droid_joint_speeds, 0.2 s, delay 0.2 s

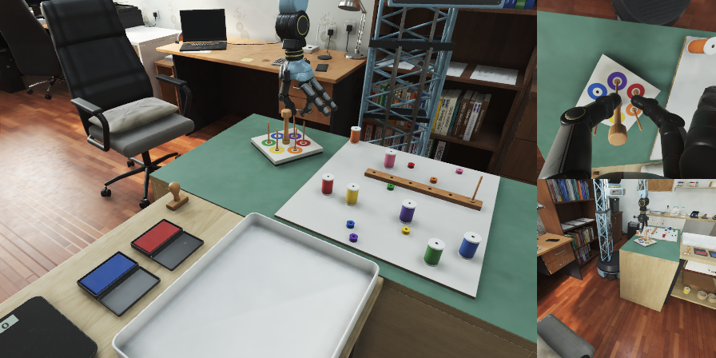R joints 60 57 12 117 -26 11 -100, 418 -376 910, 3 10 -99, 29 95 11, 16, tips 0 -21 177, 30 123 158, 0 18 178, -30 124 157. Torso joints 757. Base. Camera 1555 -166 1390, -80 -23 -56, -26 96 -2

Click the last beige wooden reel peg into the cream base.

[-0.41, -0.12, 0.00, 0.20, -0.06, -0.10, 0.11, 0.78, 0.000, 0.049, -0.007, 0.000, 0.000, 0.000, 0.000, 0.000, 0.000, 0.000, 0.000, 0.000, 0.000, 0.000, 0.000, 0.00]
